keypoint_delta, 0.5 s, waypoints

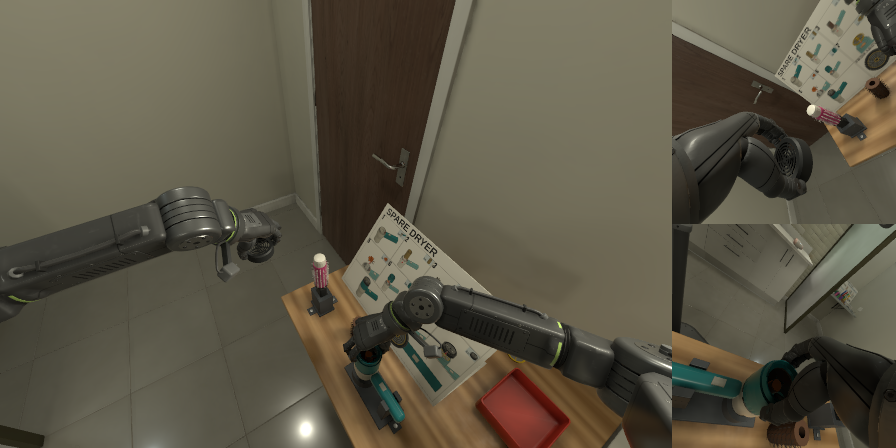R 69 616 233, 0 100 0, -99 0 -16, 52, tips 13 4 105, 20 69 105, 5 68 105, -9 36 47, -18 35 43. L -157 417 366, -22 94 24, -73 0 -68, 52, tips 12 -7 105, 20 -72 105, 5 -72 106, -8 -36 47, -18 -35 42. Base. Camera 759, 0 69 72, 100 0 0

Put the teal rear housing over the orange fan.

R501502501475499453526500544t501525497i499488499m500488497r500500500l500500500 L500500500511500510489500490t502480498i499509500m500509498r500500500l500500500 B500500500
